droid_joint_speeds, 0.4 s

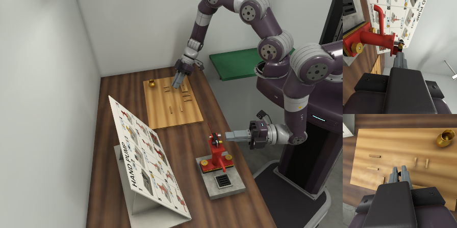R joints 80 39 27 94 -103 -38 43, 260 -575 67, 61 -3 -79, -20 -97 -11, 12. L joints -41 33 59 99 2 -101 91, 406 -101 154, 78 -63 1, 0 1 100, 0. Torso joints 690. Base. Camera 909 292 815, -43 -62 -66, -77 63 -8

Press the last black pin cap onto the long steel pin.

[-0.76, 0.06, -0.49, 0.27, -1.09, -0.05, 1.75, 1.00, 0.00, 0.00, 0.00, 0.00, 0.00, 0.00, 0.00, 1.00, 0.000, 0.000, 0.000, 0.000]
